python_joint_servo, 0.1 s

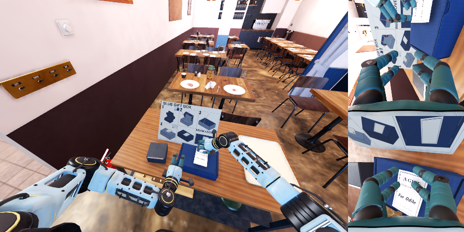R joints 40 25 -52 74 57 -59 120, 573 -84 107, 28 41 -87, 8 -91 -40, 27, tips 19 -22 131, 19 21 131, -19 19 131, -19 -21 131. L joints 45 31 -105 112 -34 -82 104, 444 43 162, 93 -11 -34, -34 4 -94, 31, tips 19 24 131, 19 -23 131, -19 -23 131, -19 24 132. Torso joints 813. Base. Camera 136 17 741, 74 13 -66, 18 -98 0
right.servo_j([0.696, 0.437, -0.904, 1.297, 0.986, -1.033, 2.102])
right.gripper.move(0.027)
right.move_thumb(0.019, -0.022, 0.131)
right.move_index(0.019, 0.021, 0.131)
right.move_middle(-0.019, 0.019, 0.131)
right.move_ring(-0.019, -0.021, 0.131)
left.servo_j([0.779, 0.543, -1.827, 1.960, -0.590, -1.440, 1.810])
left.gripper.move(0.031)
left.move_thumb(0.019, 0.024, 0.131)
left.move_index(0.019, -0.023, 0.131)
left.move_middle(-0.019, -0.023, 0.131)
left.move_ring(-0.019, 0.024, 0.132)
torso.move(0.813)
base.move(0.000, 0.000, 0.000)

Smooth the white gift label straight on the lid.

right.servo_j([0.610, 0.509, -0.906, 1.459, 0.937, -1.029, 2.184])
right.move_middle(-0.019, 0.040, 0.134)
left.servo_j([0.792, 0.616, -1.830, 2.023, -0.600, -1.433, 1.810])
left.move_ring(-0.019, 0.024, 0.131)
base.move(0.000, 0.000, -0.001)
